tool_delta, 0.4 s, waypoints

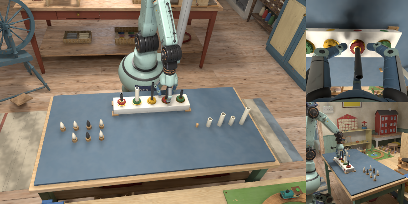R 122 823 920, 1 100 0, 94 -1 -35, 55, tips 0 -35 146, 31 18 146, -31 18 147. Base. Camera 913, 4 69 72, 100 -6 0

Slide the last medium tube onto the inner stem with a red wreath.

R501504424500500500491t500504500i496498500m504497500 B500500500
